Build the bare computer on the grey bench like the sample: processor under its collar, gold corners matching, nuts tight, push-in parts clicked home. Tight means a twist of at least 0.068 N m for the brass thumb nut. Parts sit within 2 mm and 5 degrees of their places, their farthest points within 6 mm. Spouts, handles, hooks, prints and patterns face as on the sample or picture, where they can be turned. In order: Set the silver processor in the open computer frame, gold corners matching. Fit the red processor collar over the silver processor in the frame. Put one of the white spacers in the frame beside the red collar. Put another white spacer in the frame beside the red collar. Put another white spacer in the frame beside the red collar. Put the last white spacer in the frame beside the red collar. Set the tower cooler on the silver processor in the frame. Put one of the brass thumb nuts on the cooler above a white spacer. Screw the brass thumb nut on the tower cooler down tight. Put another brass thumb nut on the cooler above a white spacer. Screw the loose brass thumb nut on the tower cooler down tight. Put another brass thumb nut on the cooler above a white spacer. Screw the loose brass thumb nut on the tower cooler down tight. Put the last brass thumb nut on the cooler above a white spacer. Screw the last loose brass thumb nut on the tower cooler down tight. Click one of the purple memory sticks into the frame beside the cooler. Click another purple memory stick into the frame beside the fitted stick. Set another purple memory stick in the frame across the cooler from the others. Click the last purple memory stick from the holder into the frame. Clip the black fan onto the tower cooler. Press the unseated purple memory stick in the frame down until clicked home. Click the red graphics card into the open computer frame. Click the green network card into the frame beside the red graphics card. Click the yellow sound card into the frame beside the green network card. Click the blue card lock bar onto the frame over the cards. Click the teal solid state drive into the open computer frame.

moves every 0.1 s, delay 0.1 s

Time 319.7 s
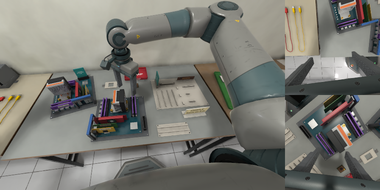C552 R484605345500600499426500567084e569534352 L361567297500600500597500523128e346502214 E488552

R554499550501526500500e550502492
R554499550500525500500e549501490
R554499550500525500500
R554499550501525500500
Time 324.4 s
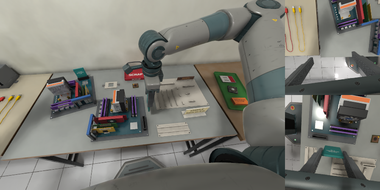C552 R506608322500600501490499599065e584531349 L361568297500600500597500523128e346502214 E488552

R491527462
R495522479
R498513489
hold
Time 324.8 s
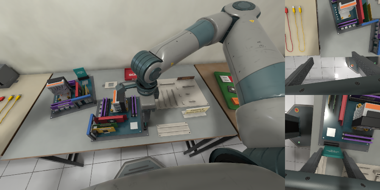C552 R503615310501600500490500599065e575534352 L361567297500600500597500523128e346502214 E488552

R501501498
hold
hold
R501502500
R502504500
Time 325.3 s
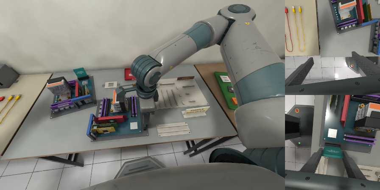C552 R503616310500600500490500599065e575535352 L361567297500600500597500523128e346502214 E488552

R502506500
R502505499
R501506499
R501506499
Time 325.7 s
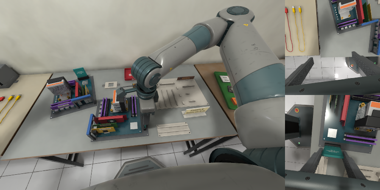C552 R503618310500600500490500599065e575537352 L361567297500600500597500523128e346502214 E488552

hold
hold
hold
R501500499
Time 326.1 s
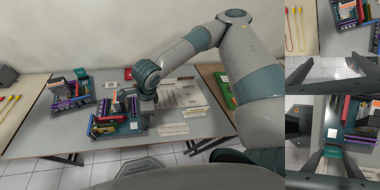C552 R503619310500600500490500599065e575538352 L361567297500600500597500523128e346502214 E488552

hold
hold
hold
R501504500500500499500
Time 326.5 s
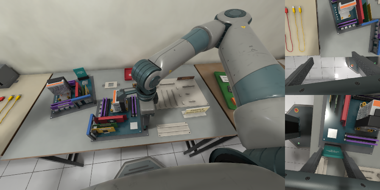C552 R503620310500600500490500599065e575538352 L361567297500600500597500523128e346502214 E488552

R501509499
R502514499
R502517499
R501517499
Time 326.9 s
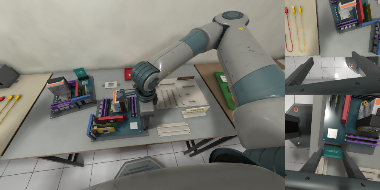C552 R503623310501600500490500599065e574541353 L361567297500600500597500523128e346502214 E488552

R502518499
R502518499
R502515499
R502506499
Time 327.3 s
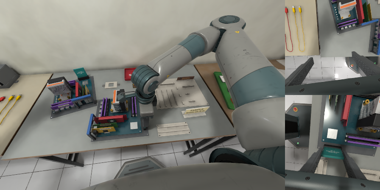C552 R503625310501600500490500599066e574543354 L361568298500600500597500523128e346502214 E488552

R502500499500500499500e496496500
R502498499
R502497499
hold
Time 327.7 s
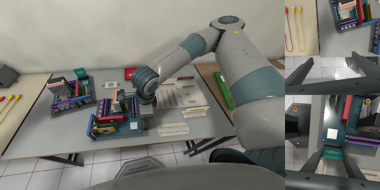C552 R503625310501600500490500599065e573542353 L361568298500600500597500523128e346502214 E488552

hold
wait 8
R502498499
R502499499500500499510
R502499499500500499509
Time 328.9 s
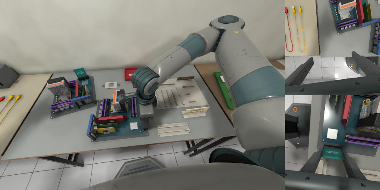C552 R503626310501600500490500599073e573542353 L361568297500600500597500523128e346502214 E488552

hold
R501500500
R501497500
R501484500
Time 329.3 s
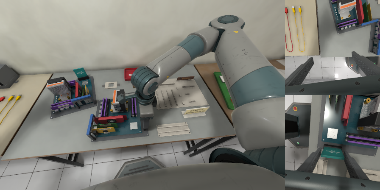C552 R503626310502600500490500599074e573542353 L361568297500600500597500523128e346502214 E488552

R501468499
R501449499
R502437499e509451490
R503429500e514446487
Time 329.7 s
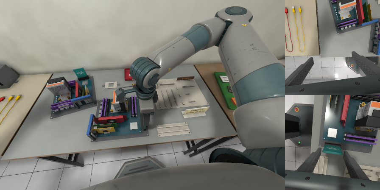C552 R503612310502600500490500599074e575532352 L361568297500600500597500523128e346502214 E488552

R506426500500500501506e519448483
R511427501e526453481
R519432502e532460479
R529451505
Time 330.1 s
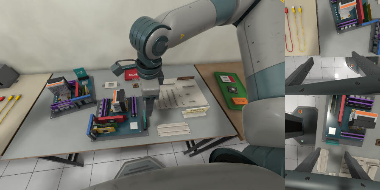C552 R506589311501600501490500599080e582515346 L361567297500600500597500523128e346502214 E488552

R536472506
R530489505
R518496503500500500500
hold
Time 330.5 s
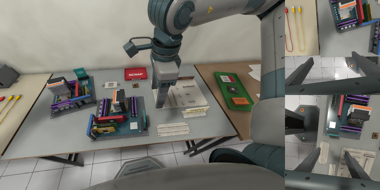C552 R515582312500600500490500600080e594514341 L361567297500600500597500523128e345502214 E488552

R502499499500500500500
hold
hold
hold
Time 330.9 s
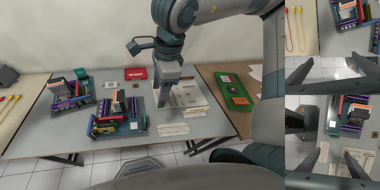C552 R515582312500600500490500599080e595514341 L361568297500600500597500523128e346502214 E488552

hold
hold
hold
hold
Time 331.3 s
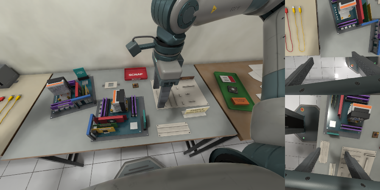C552 R515582312500600500490500600080e595514341 L361567297500600500597500523128e346502214 E488552

hold
hold
hold
hold
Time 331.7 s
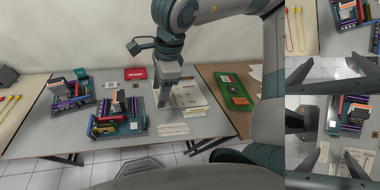C552 R515582312500600500490500600080e595514341 L361567297500600500597500523128e346502214 E488552

done
